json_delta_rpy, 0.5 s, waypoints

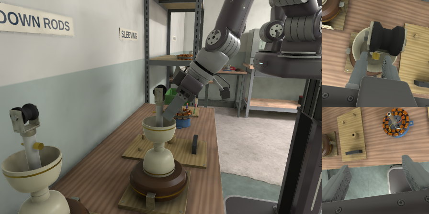R 326 -97 341, 42 36 -84, 5 -93 -37, 94. L 470 495 251, 56 -1 -83, -1 -100 1, 30. Base. Camera 379 1027 431, 20 -93 -29, -98 -22 1

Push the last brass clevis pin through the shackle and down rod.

{"right": {"position": {"x": -0.7, "y": 0.0, "z": 0.2}, "rotation": {"roll": 0.0, "pitch": -0.1, "yaw": 0.0}}, "left": {"position": {"x": -44.3, "y": -44.5, "z": 17.2}}, "base": {"forward": -0.2, "left": 0.2, "turn_left": 0.0}}
